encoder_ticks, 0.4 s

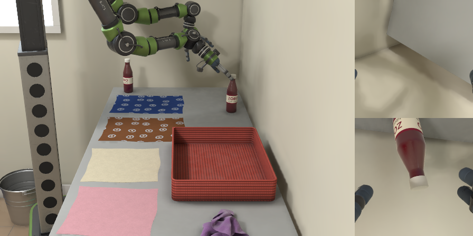R joints -15 21 72 -45 -64 -54, 740 -121 1006, 68 17 -71, -13 98 11, 99, tips 0 -57 146, 12 59 147, -12 59 147. L joints 0 37 61 0 -109 0, 727 221 1034, 48 0 -88, -88 0 -48, 126, tips 0 75 145, 12 -74 147, -12 -74 147. Torso joints 790. Base. Camera -39 -2017 1587, 26 89 -37, 96 -28 0
1880,2282,2870,1533,1316,1434,99,0,-57,146,12,59,147,-12,59,147,2048,2466,2747,2048,803,2048,126,0,75,145,12,-74,147,-12,-74,147,790,0,0,2048

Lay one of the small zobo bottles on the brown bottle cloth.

1871,2265,2856,1470,1384,1412,103,0,-61,145,12,60,146,-12,60,146,2048,2467,2746,2048,803,2048,126,0,75,145,12,-74,147,-12,-74,147,790,0,0,2048
